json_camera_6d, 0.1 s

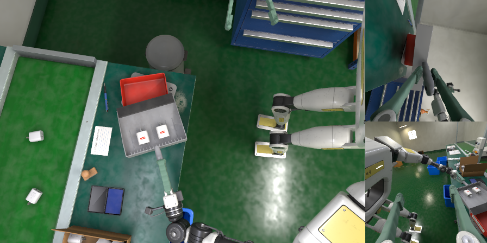R 206 -295 782, 11 98 13, -99 11 0, 124. L -79 159 990, -26 -94 21, 0 -22 -98, 21. Camera 1157, 0 -20 -98
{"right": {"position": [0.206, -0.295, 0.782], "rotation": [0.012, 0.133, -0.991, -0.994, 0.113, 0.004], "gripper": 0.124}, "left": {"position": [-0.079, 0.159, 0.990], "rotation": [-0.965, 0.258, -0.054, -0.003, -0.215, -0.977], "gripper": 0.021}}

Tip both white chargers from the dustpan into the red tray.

{"right": {"position": [0.206, -0.295, 0.782], "rotation": [0.012, 0.133, -0.991, -0.994, 0.113, 0.003], "gripper": 0.124}, "left": {"position": [-0.078, 0.156, 0.985], "rotation": [-0.965, 0.258, -0.054, -0.003, -0.215, -0.977], "gripper": 0.000}}
